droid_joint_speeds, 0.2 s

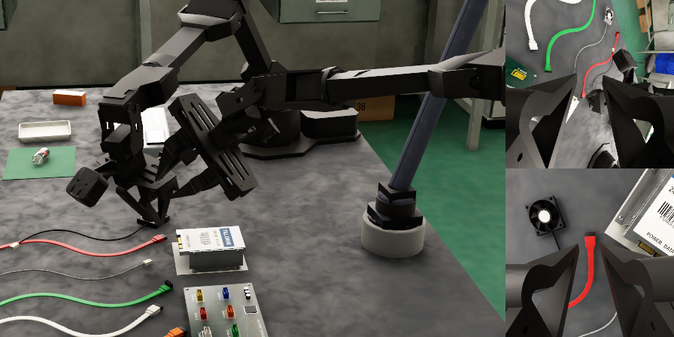R joints 47 41 63 6 90 18, 372 -101 43, -24 -11 -96, -47 88 1, 24. L joints 57 7 101 -24 33 -70, 375 62 179, 53 -43 -73, 40 -63 66, 28. Camera 578 1075 664, -27 -87 -41, -96 29 2

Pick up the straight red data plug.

[0.00, 0.05, 0.08, -0.01, -0.13, 0.00, 0.64, 0.00, 0.00, 0.00, -0.03, 0.00, 0.01, 0.58]
